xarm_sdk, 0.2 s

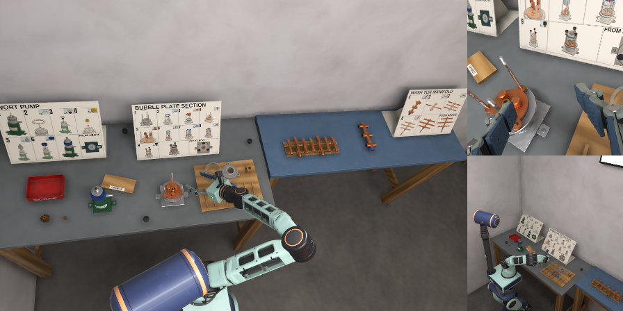R 485 -62 147, 61 50 -61, 62 -78 -2, 82. Base. Camera -142 161 1598, 44 -25 -86, -20 -96 18
arm.set_servo_cartesian([485.2, -61.6, 146.5, -178.0, -52.5, 36.8])
arm.set_gripper_position(507)
base.move(0.0, 0.0, 0.0)

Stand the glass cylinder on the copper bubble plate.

arm.set_servo_cartesian([511.5, -87.2, 138.5, -178.1, -51.0, 27.9])
arm.set_gripper_position(622)
base.move(0.0, 0.1, 0.0)
